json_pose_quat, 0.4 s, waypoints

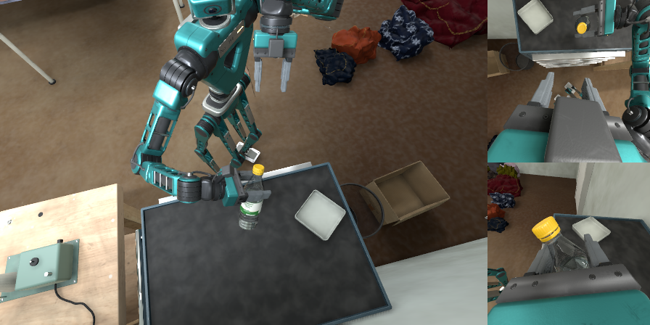R 419 -360 135, 67 61 -42, 74 -63 25, 58. L 332 -166 310, 20 -45 -87, -85 -52 7, 56. Camera 517 -549 781, -26 32 -91, 85 52 -6
{"right": {"position": [0.419, -0.360, 0.135], "rotation": [0.125, -0.737, -0.412, -0.522], "gripper": 0.058}, "left": {"position": [0.332, -0.166, 0.310], "rotation": [0.153, 0.848, -0.466, 0.201], "gripper": 0.056}}

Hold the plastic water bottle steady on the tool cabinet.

{"right": {"position": [0.427, -0.392, 0.150], "rotation": [0.157, -0.745, -0.370, -0.532], "gripper": 0.052}}
